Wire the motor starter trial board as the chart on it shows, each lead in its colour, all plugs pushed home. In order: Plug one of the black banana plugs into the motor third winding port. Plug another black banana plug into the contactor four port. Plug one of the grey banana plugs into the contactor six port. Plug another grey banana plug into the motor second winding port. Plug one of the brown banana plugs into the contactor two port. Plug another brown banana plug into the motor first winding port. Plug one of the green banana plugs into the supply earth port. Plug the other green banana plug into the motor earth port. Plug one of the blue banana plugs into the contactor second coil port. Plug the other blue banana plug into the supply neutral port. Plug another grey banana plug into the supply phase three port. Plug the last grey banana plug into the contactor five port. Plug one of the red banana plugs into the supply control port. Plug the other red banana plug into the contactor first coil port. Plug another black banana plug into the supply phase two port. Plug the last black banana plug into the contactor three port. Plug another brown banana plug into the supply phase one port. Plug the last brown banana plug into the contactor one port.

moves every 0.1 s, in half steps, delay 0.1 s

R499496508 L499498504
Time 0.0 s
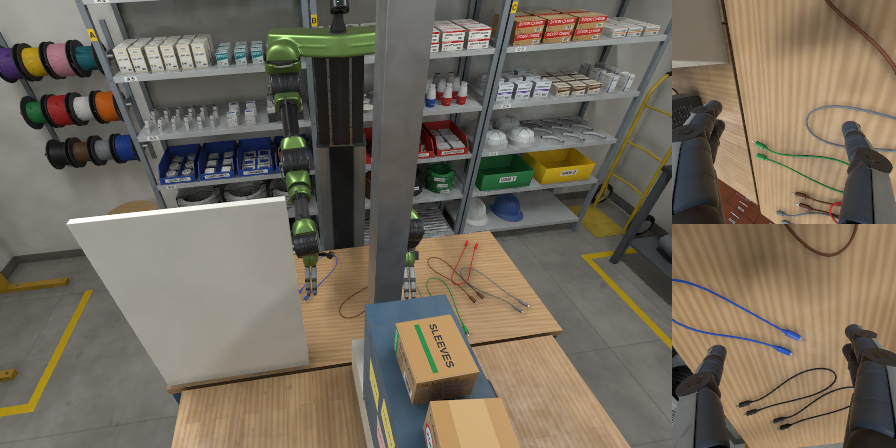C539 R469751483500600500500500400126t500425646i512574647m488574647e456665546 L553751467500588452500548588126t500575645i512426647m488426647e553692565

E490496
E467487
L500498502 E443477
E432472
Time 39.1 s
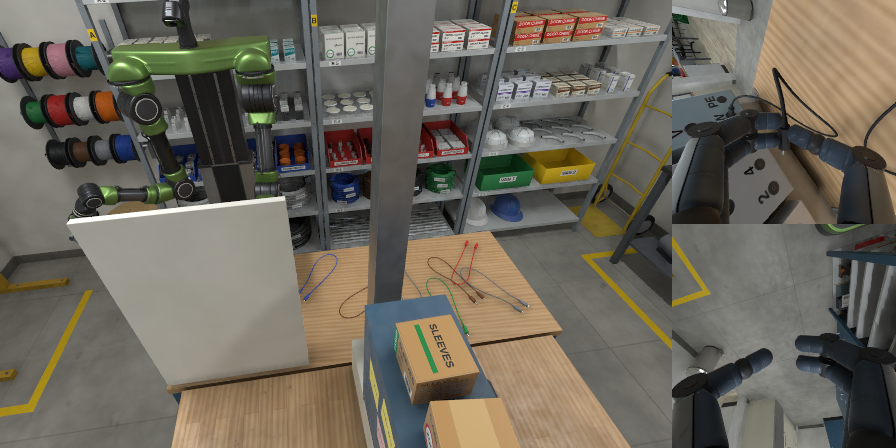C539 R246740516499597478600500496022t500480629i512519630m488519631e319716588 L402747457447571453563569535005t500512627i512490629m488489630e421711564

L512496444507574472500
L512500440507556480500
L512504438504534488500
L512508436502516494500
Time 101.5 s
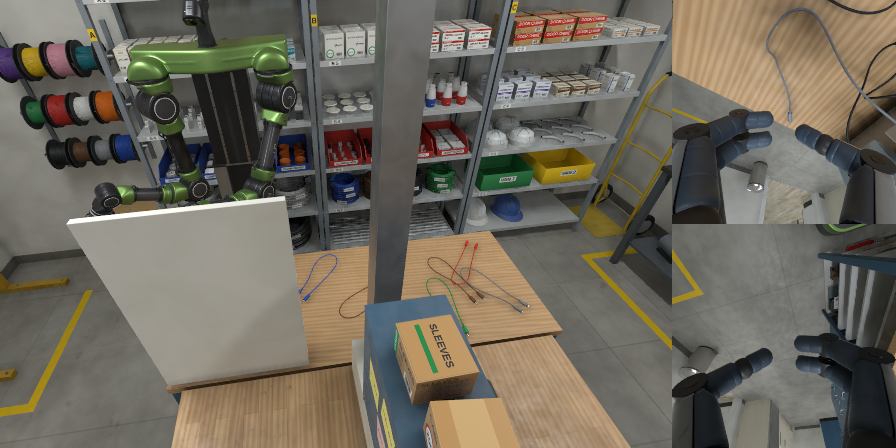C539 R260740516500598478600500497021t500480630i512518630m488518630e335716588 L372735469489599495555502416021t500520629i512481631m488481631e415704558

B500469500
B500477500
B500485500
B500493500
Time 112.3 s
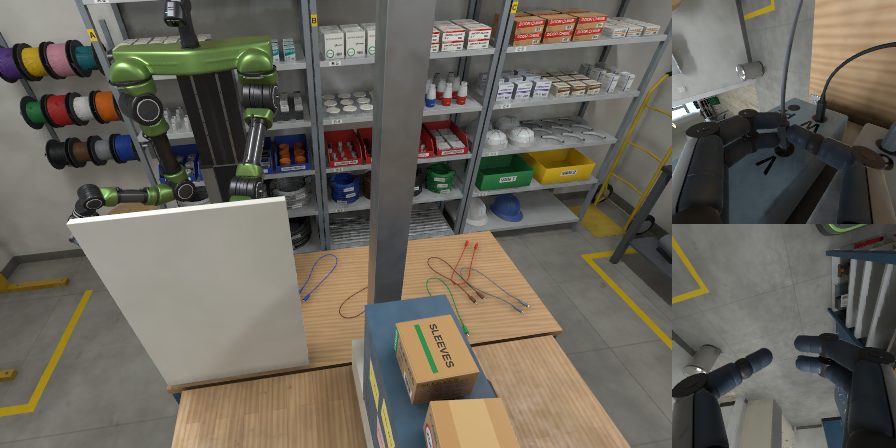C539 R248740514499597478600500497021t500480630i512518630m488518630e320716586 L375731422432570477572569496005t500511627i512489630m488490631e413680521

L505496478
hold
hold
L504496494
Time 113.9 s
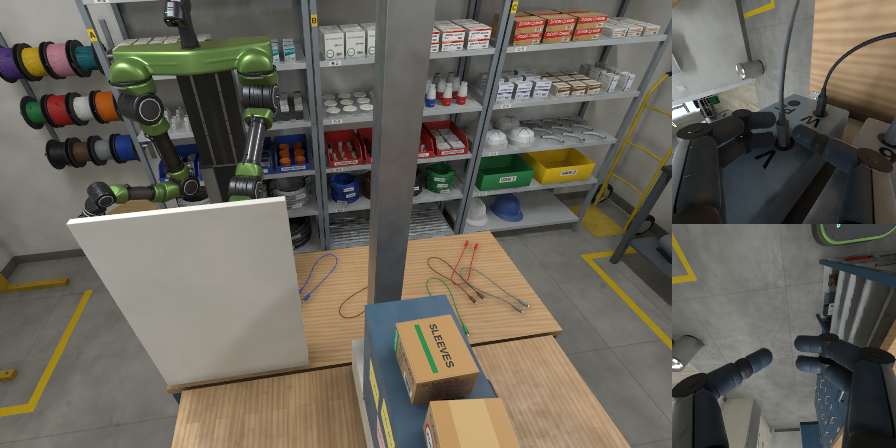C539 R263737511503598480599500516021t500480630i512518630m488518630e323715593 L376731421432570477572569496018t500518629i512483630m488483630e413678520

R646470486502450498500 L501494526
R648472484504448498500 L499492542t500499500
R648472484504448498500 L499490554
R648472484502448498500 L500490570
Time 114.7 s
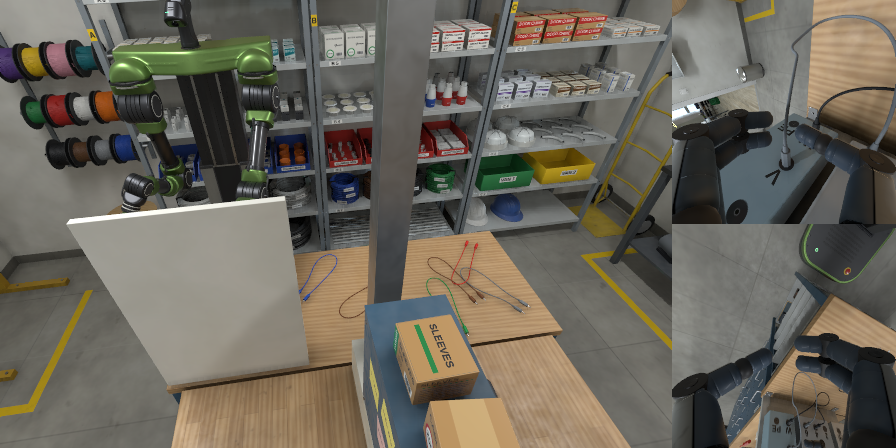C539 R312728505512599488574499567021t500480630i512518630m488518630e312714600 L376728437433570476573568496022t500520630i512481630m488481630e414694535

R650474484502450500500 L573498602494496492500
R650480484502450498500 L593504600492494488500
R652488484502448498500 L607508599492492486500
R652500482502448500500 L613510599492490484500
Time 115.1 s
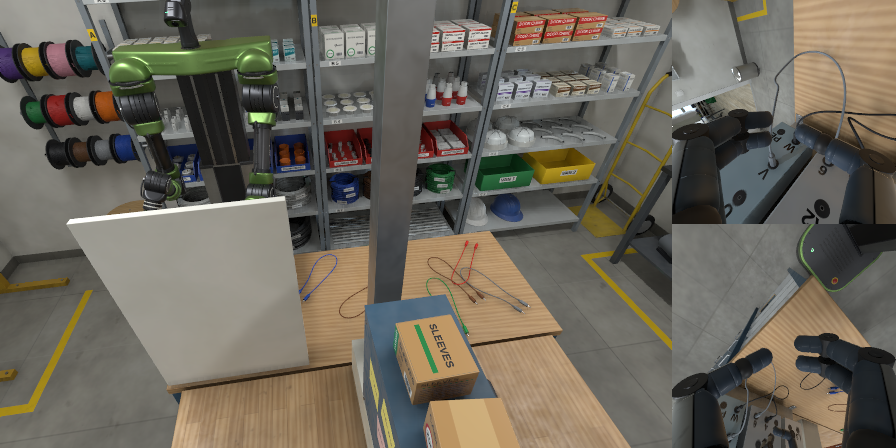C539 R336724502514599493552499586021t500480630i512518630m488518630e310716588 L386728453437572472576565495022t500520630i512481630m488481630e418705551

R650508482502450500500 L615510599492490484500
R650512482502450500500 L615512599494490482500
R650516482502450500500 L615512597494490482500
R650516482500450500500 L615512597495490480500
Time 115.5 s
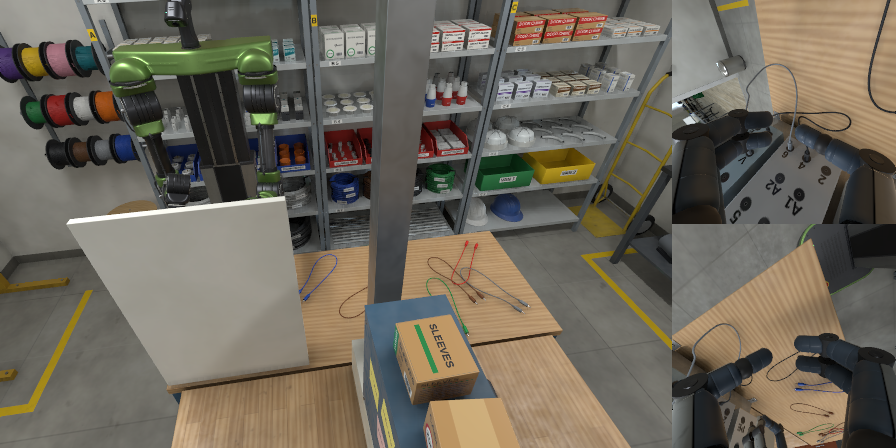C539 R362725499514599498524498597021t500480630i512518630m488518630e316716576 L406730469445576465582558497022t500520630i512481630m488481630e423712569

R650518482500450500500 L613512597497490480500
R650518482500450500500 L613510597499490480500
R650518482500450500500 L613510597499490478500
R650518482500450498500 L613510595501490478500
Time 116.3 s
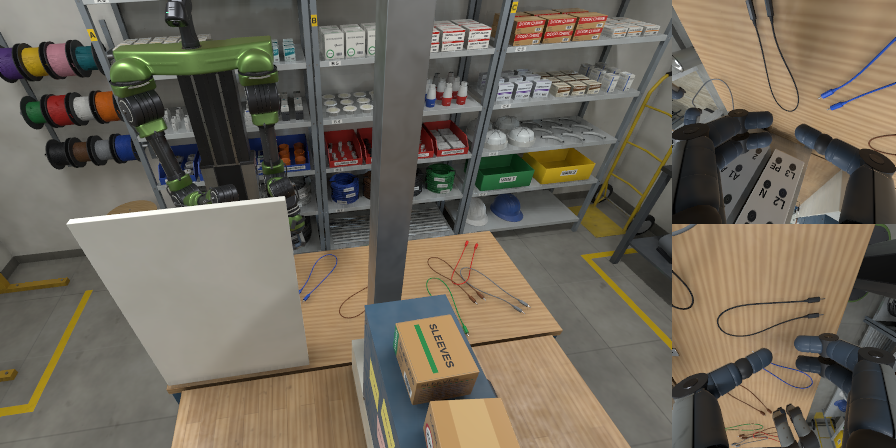C539 R411731493510599506467497594021t500480630i512518630m488518630e340710558 L445734501468585458593537506022t500520630i512481630m488481630e422716598

R634514485498456498500 L611510595509488478500
R608512487500466498500 L611510595511488480500
R578506490500476498500 L611510595511488480500
R544504495500486496500 L611512595513488480500
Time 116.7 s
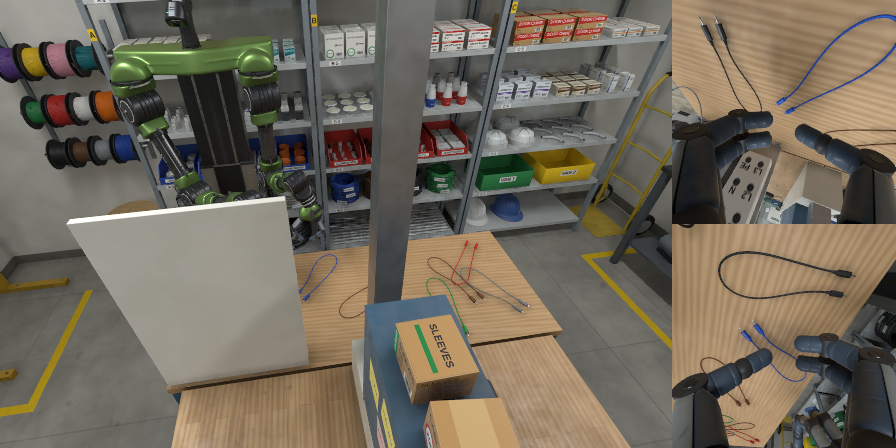C539 R434734490508599508444497583021t500480630i512518630m488518630e353702550 L464736517481590460596526514022t500520630i512481630m488481630e418715605

R518500498 L611510595513488480500
L611510595515488480500
L611510595517488480500
L610512591518486482500
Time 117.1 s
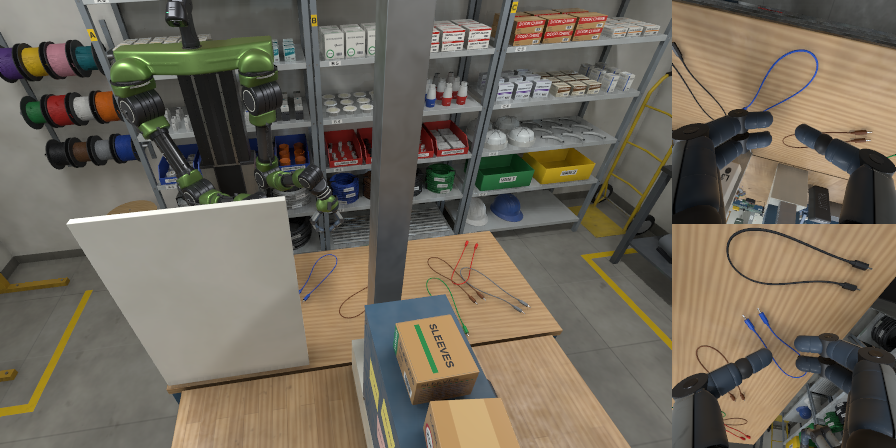C539 R440735489508599509439498579021t500480630i512518630m488518630e357700548 L481737531492593465597516521022t500520630i512481630m488481630e414715605

L604512585518488484500
L584508570516490488500
L561506550512492490500
L535502529
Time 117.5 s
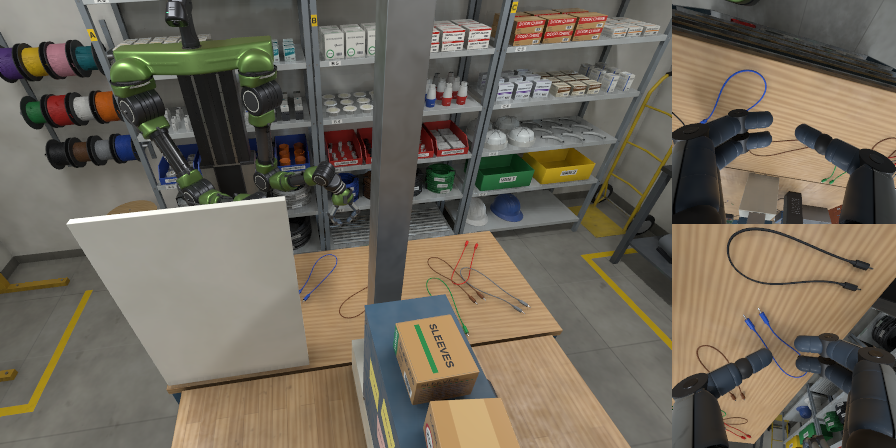C539 R440735489509599509439498579021t500480630i512518630m488518630e357700548 L501740547504597475596504529022t500520630i512481630m488481630e415715601

L514500514504498496500
hold
hold
hold
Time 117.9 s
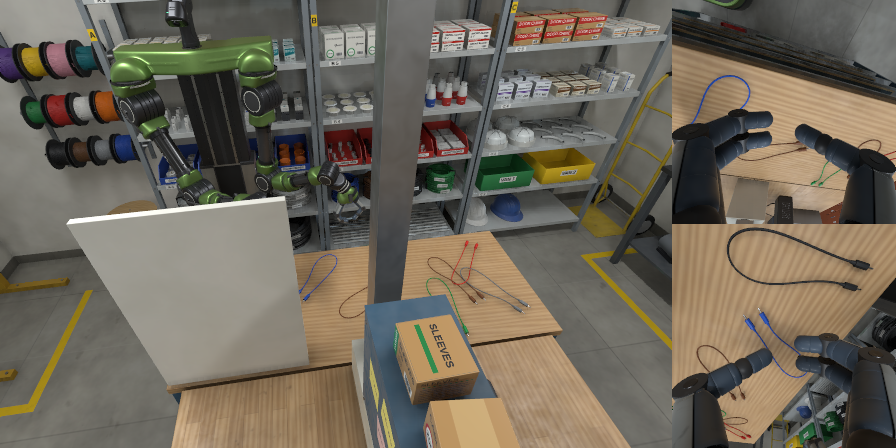C539 R440735489509599509439498579021t500480630i512518630m488518630e357700548 L505740551507597478595500531022t500520630i512481630m488481630e416716600

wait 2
R496498502 L496498502
R494498502
L494498502
hold
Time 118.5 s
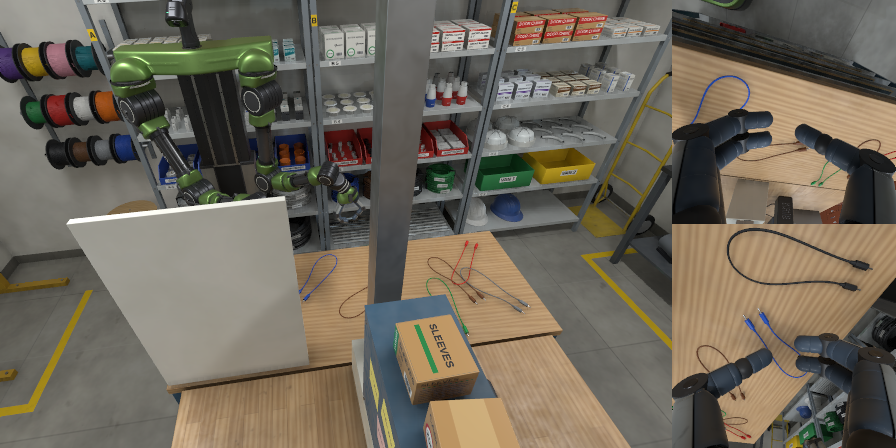C539 R440735489509599509439498579021t500480630i512518630m488518630e356700548 L505740551507597478595500531022t500520630i512481630m488481630e416716600

hold
hold
hold
B500503500
B500511500
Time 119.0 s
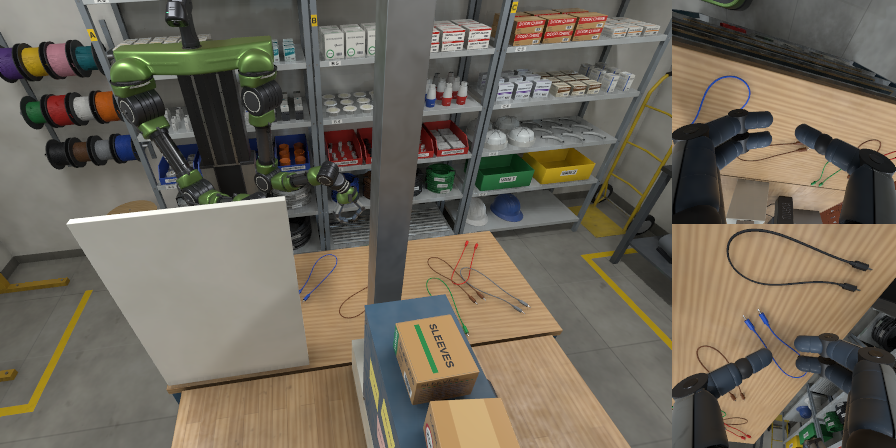C539 R440735489509599509439498579021t500480630i512518630m488518630e356700548 L505740551507597478595500531022t500520630i512481630m488481630e415716600

B500520500
B500528500
Li500501500 B500535500
B500541500
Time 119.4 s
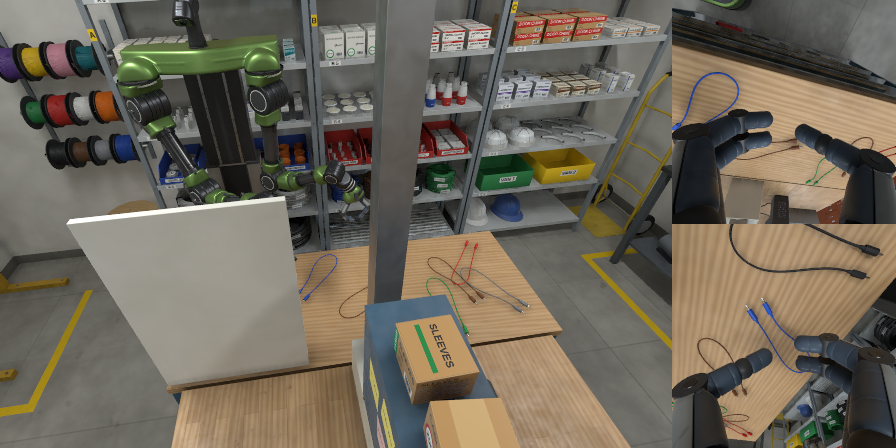C539 R446735490509599509439498579021t500480630i512518630m488518630e364700549 L512740551508597479595499531022t500520630i512481630m488481630e423716601

B500547501
B499552501
B499556500
B500558500
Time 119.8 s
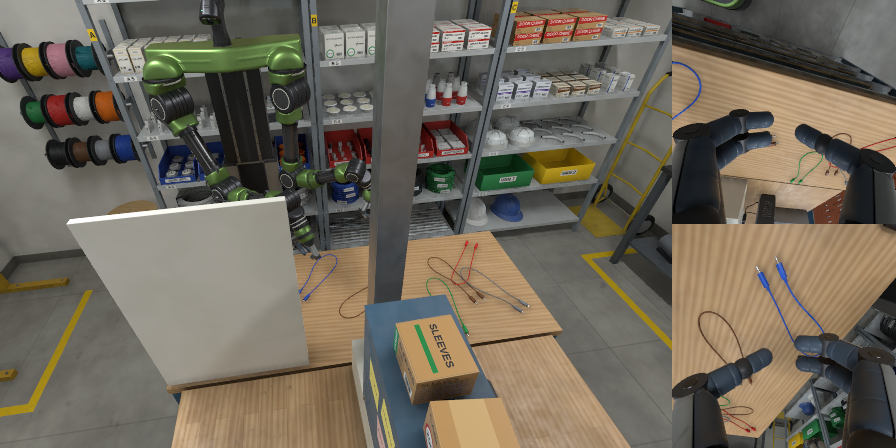C539 R467735493509599509439498579021t500480630i512518630m488518630e384700552 L532740555507597479595500531021t500520630i512482630m488481630e443716604

B500560501
B500561501
B500560500
B500558500
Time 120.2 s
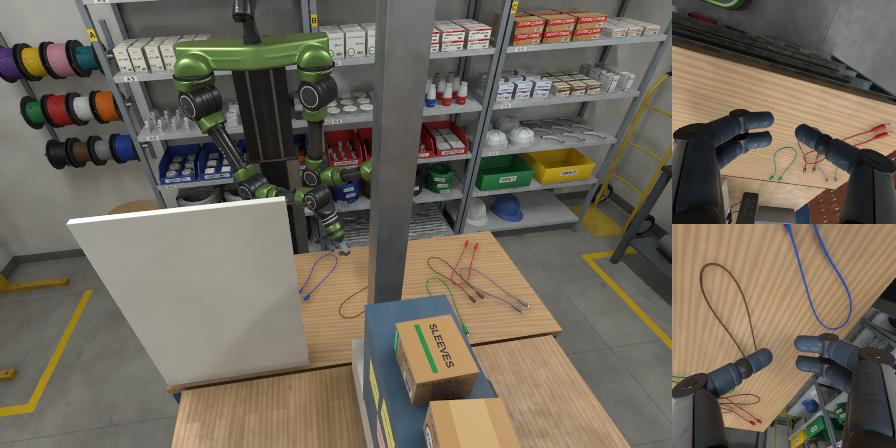C539 R496735498509599509439498579021t500480630i512518630m488518630e409700556 L561740559507597478595500531021t500520630i512482630m488481630e468716608

B499556500
B499552500
B500547500
B500541501
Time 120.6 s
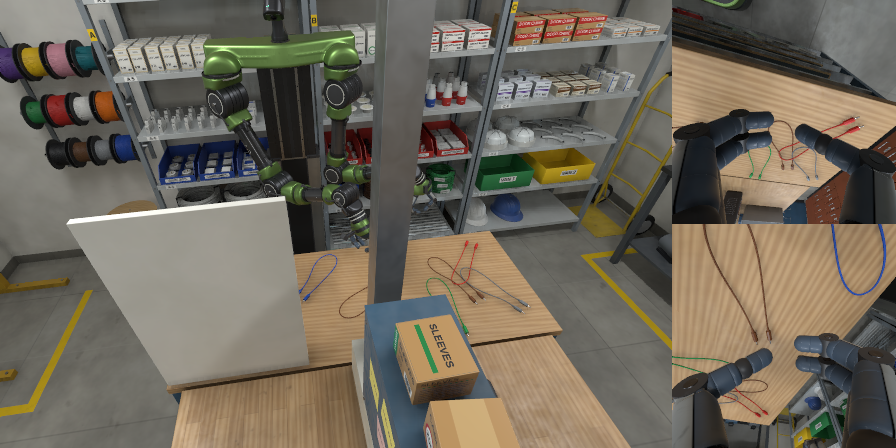C539 R519735501509599509439498579021t500480630i512518630m488518630e433700560 L585740563507597478595500531021t500520630i512482630m488481630e492716612

B500535501
B500527500
B500519500
B500512500
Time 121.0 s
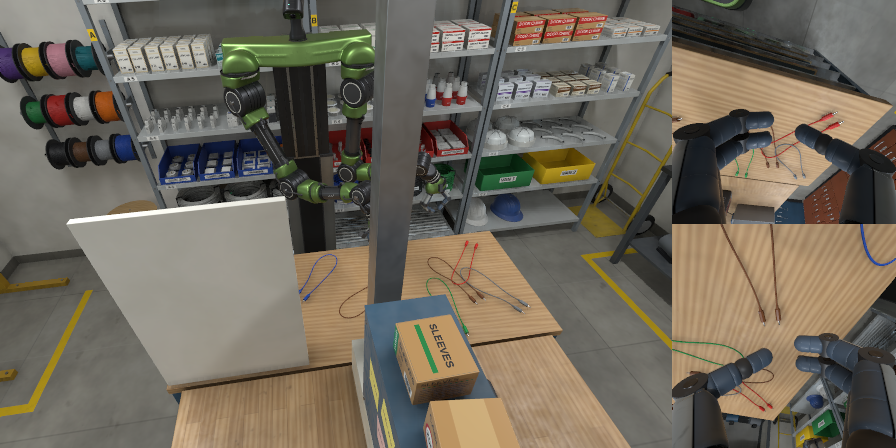C539 R534735503508599509439498579021t500480630i512518630m488518630e448700562 L599740565507597478595500531021t500520630i512482630m488481630e507716614

hold
hold
hold
hold
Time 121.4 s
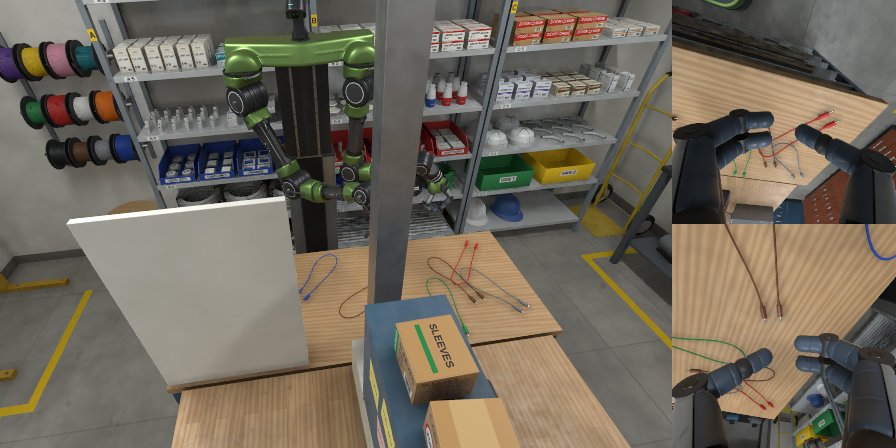C539 R535735504509599509439498579021t500480630i512518630m488518630e451700562 L600740565507597478595500531021t500520630i512482630m488481630e510716615

hold
R502514502
R502532502
R502560500
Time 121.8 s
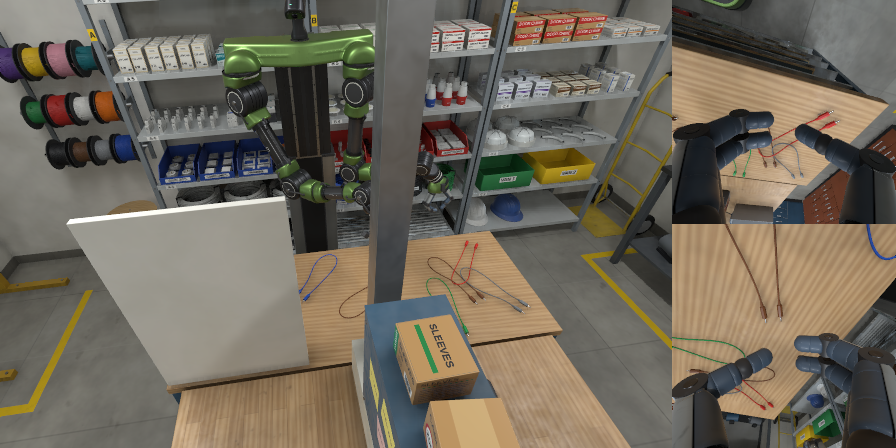C539 R535736504509599509439498579021t500480630i512518630m488518630e452700562 L600740565507597478595500531021t500520630i512482630m488481630e510716614

R504582500
R506600500
R506604500
R506586500498498500500
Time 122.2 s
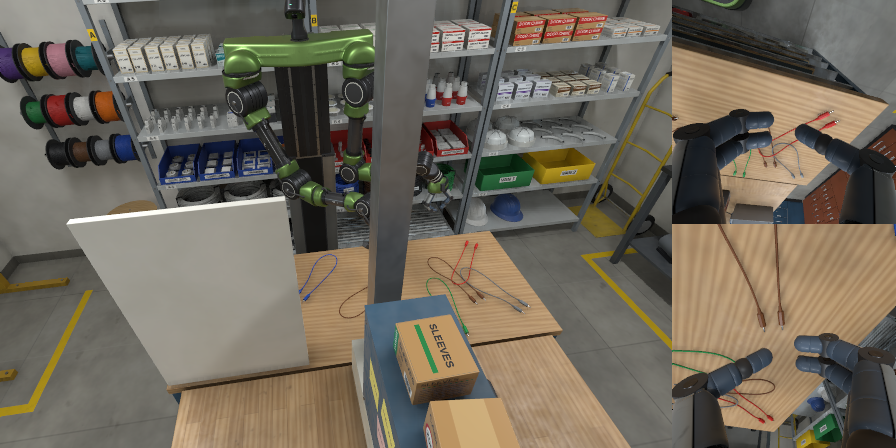C539 R536748503508599509439498579021t500480630i512518630m488518630e451701563 L600740565507597478595500531021t500520630i512482630m488481630e510716615

R504562500
R502534502
hold
hold
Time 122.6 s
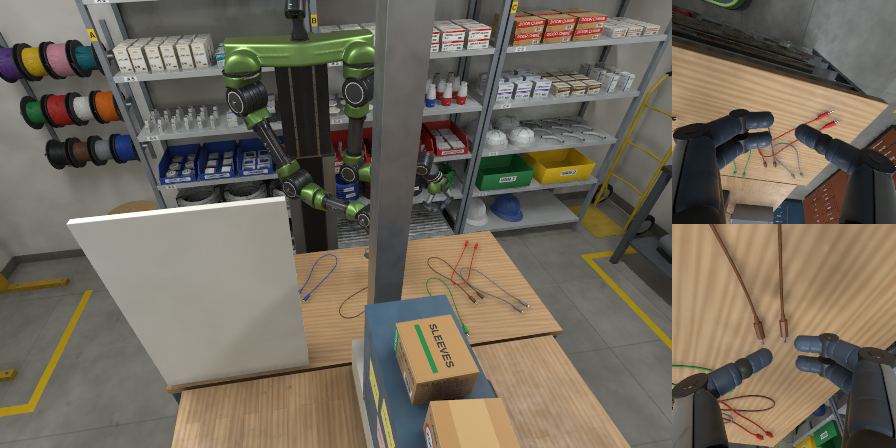C539 R537761503508599509438498578021t500480630i512518630m488518630e452700563 L600740565507597478595500531021t500520630i512482630m488481630e510716615

hold
hold
R498514500
R498530502500502498500
R498552502
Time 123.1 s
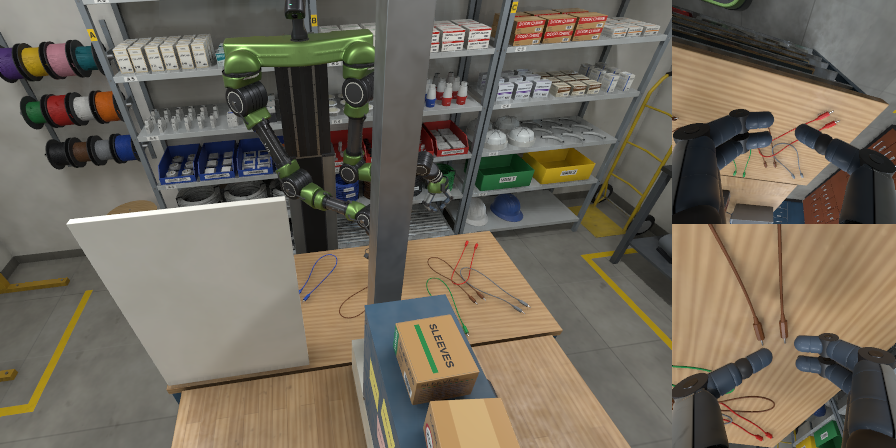C539 R537761503508599509438498578021t500480630i512518630m488518630e452700563 L600740565507597478595500531021t500520630i512482630m488481630e510716615

R500566502502504498500
R500566502
R498558502
R498544502
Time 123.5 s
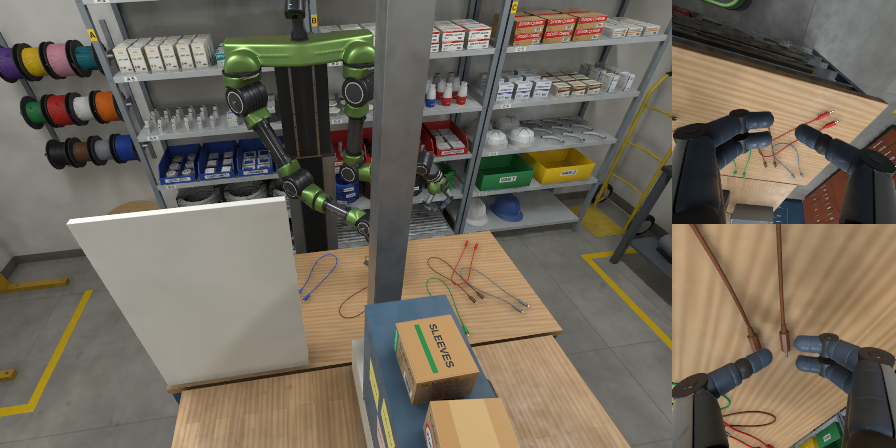C539 R538771503509599509439498579021t500480630i512518630m488518630e453699562 L600740565507597478595500531021t500520630i512482630m488481630e510716615

R498532502
R498522502
R498514502
R496510504
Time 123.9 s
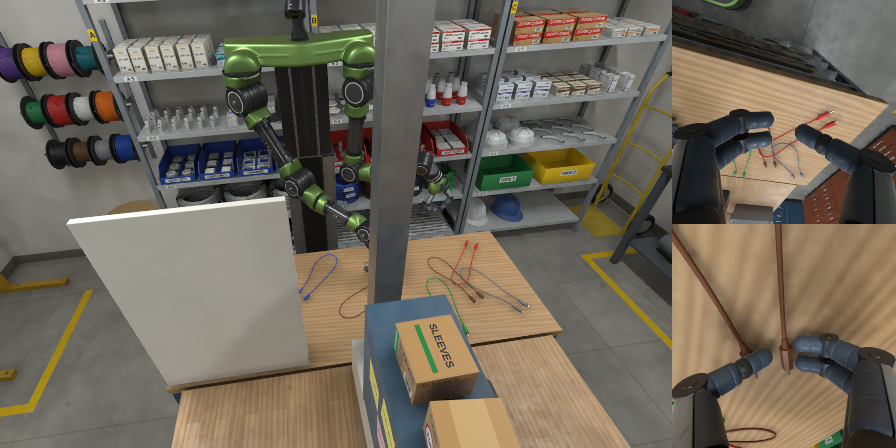C539 R538778503509599509439498579021t500480629i512518630m488518630e455698561 L600740565507597478595500531021t500520630i512482630m488481630e510716615

Rt500499501
hold
hold
R494510504t500504501i500496500m500495500
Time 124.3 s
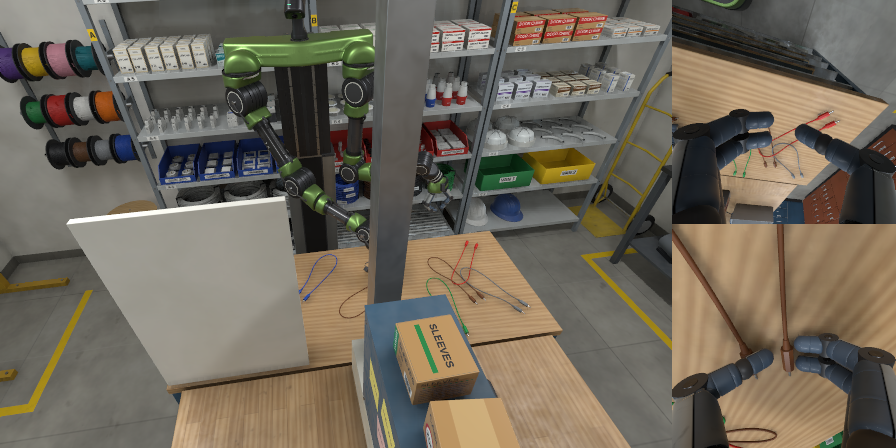C539 R538778503510599509439499580020t500481628i512518630m488518630e455697560 L600740565507597478595500531021t500520630i512482630m488481630e510716615

R494512504
Ri500496501
Rt500503501i500496501m500495500
Rt500503501i500496501m500495500
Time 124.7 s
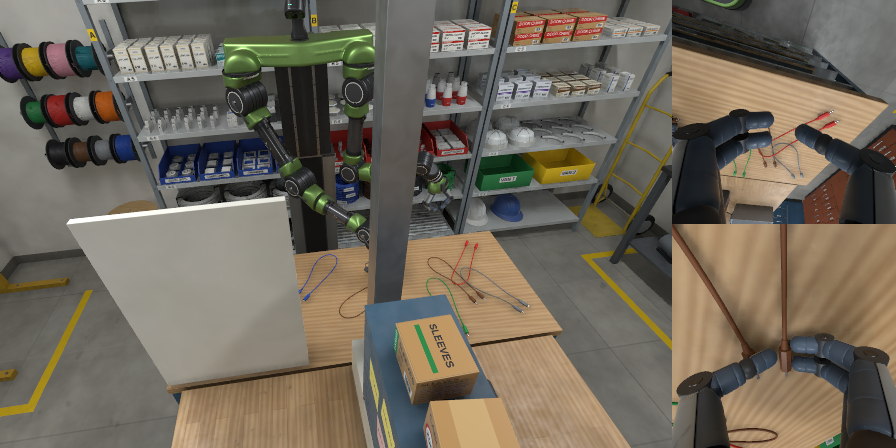C539 R538778503510599509439499580012t500485628i512514630m488514630e455697560 L600740565507597478595500531021t500520630i512482630m488481630e510716614

Ri500496501
Rt500498501i500496501m500501500
Rt500501500i500499500m500498499
Rt500506497i500497498m500495497
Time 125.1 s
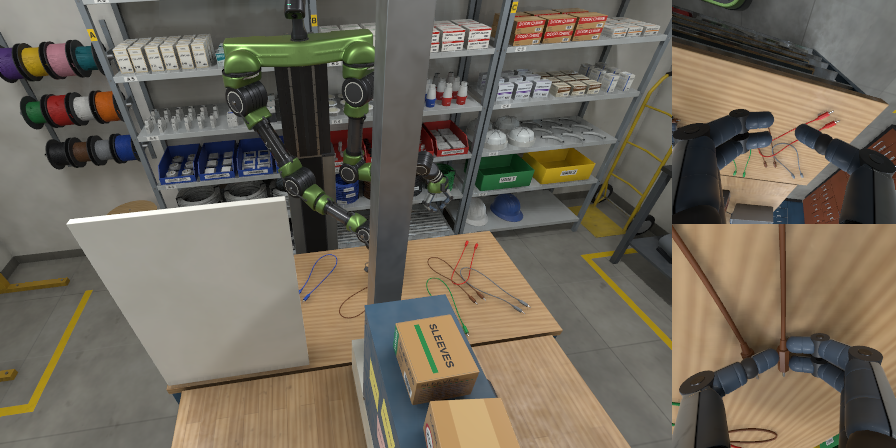C539 R538778503510599509439499580008t500486628i512511630m488511631e455697560 L600740566507597478595500531021t500520630i512482630m488481630e510716615

Rt500510495i500495497m500491496
Rt500510495i500494497m500492496
Rm500492496
R494506504i500493498
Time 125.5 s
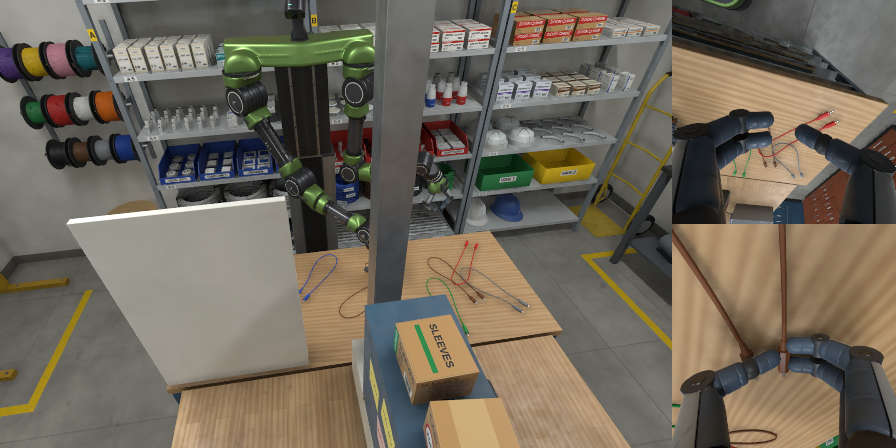C539 R538779503510599509439499580005t500488627i512511628m488510630e455697560 L600740565507597478595500531021t500520630i512482630m488481630e510716614

R494502504
R494492504
R494476504
R494452504
R494426502500502502500
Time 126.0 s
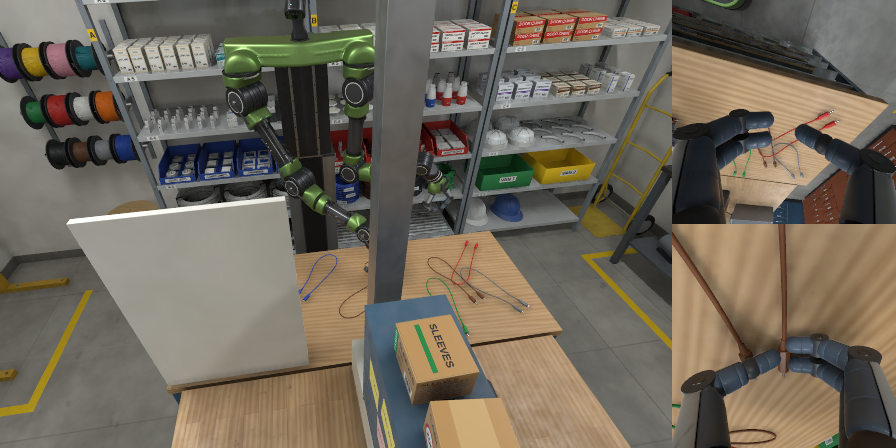C539 R538778503509599509439498580005t500488627i512510630m488510630e454698561 L600740565507597479595500531021t500520630i512482630m488481630e510716615

R490402500500508502500t500506497i500495497m500494497
R484380496502516504500
R478366494504524506500t500507497i500494497m500493497
R476356493504530506500t500508496m500492496
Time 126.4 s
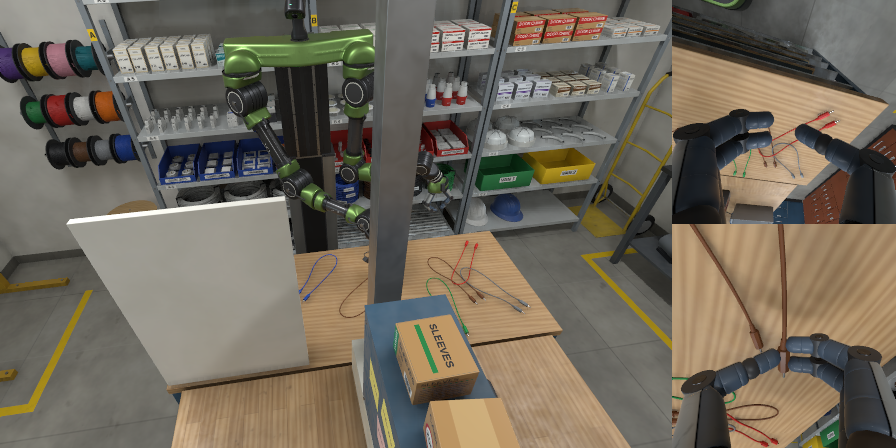C539 R537766503509599509441498581005t500488627i512510630m488510630e452700563 L600740565507597478595500531021t500520630i512482630m488481630e510716615

R472352493504532508500t500510494i500492496m500491495
R470350493504534508500
R464352491504536508500
R456356489502536508500
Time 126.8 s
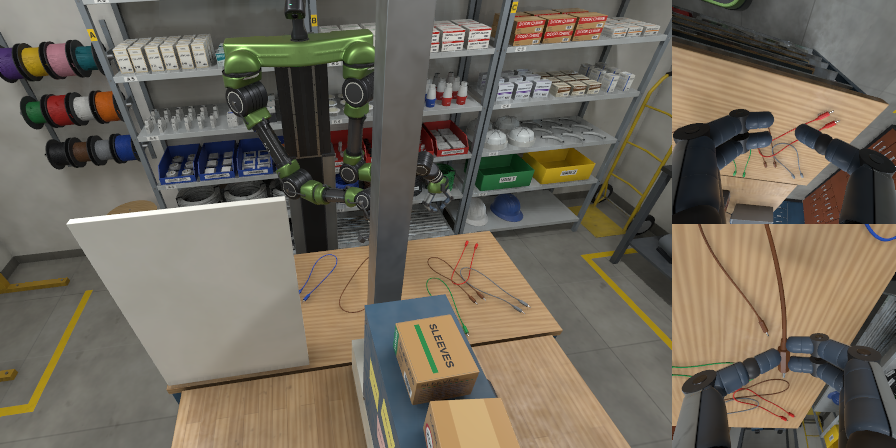C539 R532739502507599510458494591005t500489627i512510630m488510630e452700562 L600740565507597478595500531021t500520630i512482630m488481630e510716615

R444360487502536508500
R434364483502536506500
R426368482502538506500
R419372478500538504500
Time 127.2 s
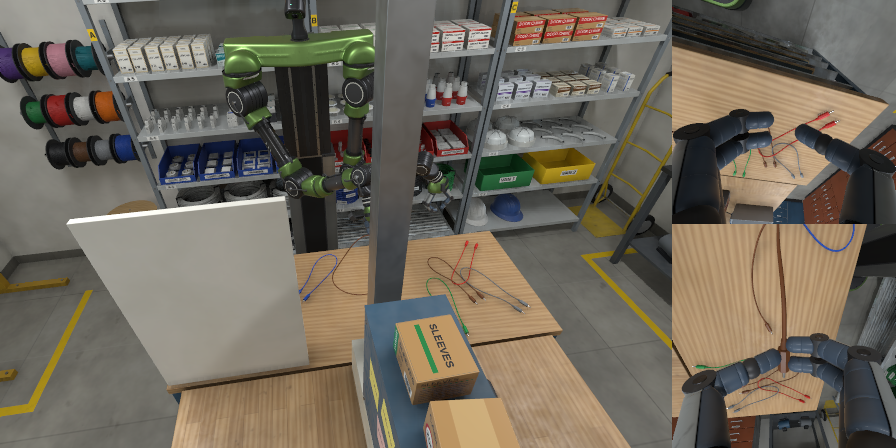C539 R524716499506599510478492597005t500489627i512510630m488510630e455696558 L600740565507597478595500531021t500520630i512482630m488481630e510716615

R409380476496538502500
R399392474490536498500
R385408470484534496500
R375424469478532496500
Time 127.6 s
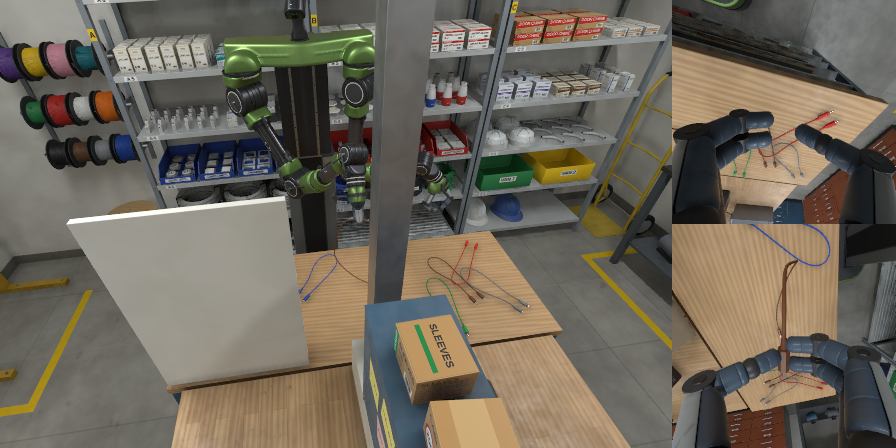C539 R512698496507600507497493600005t500489627i512510630m488510630e455694553 L600740565507597478595500531021t500520630i512482630m488481630e510716615

R367440465474532497500
R365458461476532499500
R363478457482536500500
R361502453490538502500
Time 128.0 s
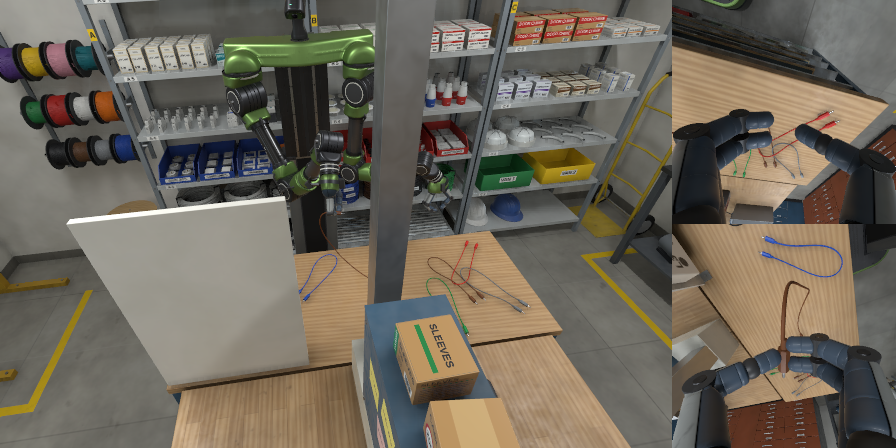C539 R489684489510599491518507598004t500489627i512510630m488510630e449697552 L600740565507597478595500531021t500520630i512482630m488481630e510716615

R363520451496540504500
R365536449502542504500
R371550449506544504500t500508496i500493496m500491496
R377566449510546502500t500507496m500492496
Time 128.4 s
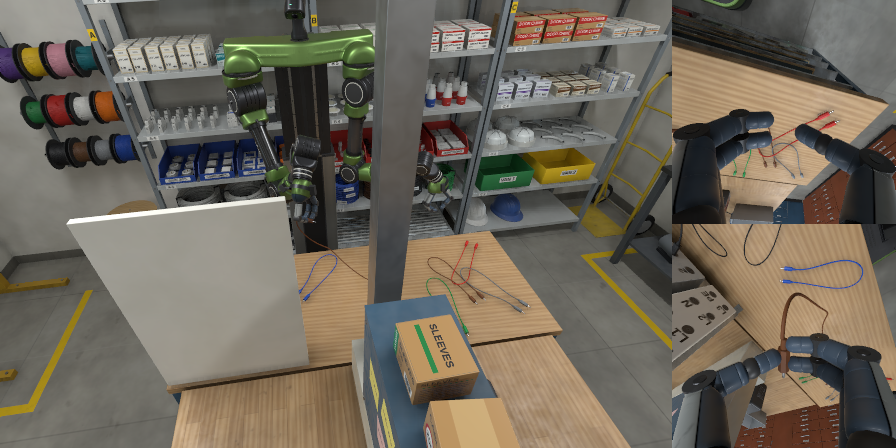C539 R467686481507599485540511591004t500489627i512510630m488510630e439700550 L600740565507597478595500531021t500520630i512482630m488481630e510716614

R385578450512548502500t500507497i500494497m500493497
R393590450514550502500t500506497i500495497
R399598450512550502500t500507496i500494497m500492496
R405602450510550500500t500509495i500493496m500491495
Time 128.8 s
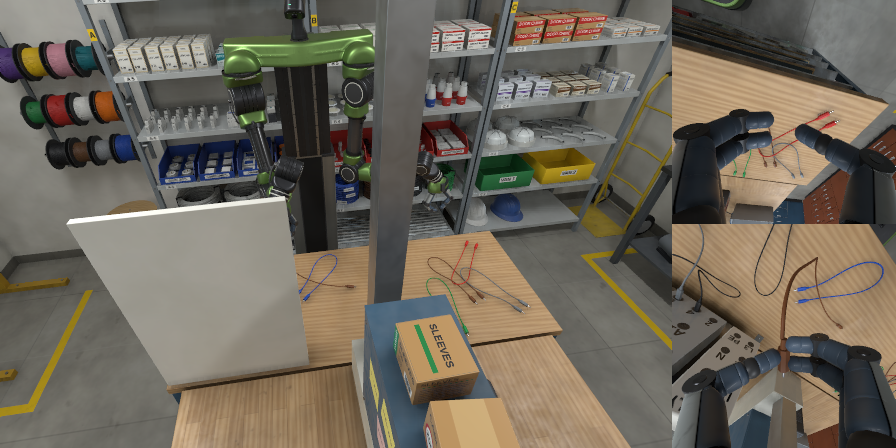C539 R447699472503600491563505577005t500488628i512510630m488510631e430702549 L600740565507597478595500531021t500520630i512482630m488481630e510716614

R411608452506548502500t500510494i500492495m500490494
R421616456502548502500
R429622456496546504500
R435626457492544504500
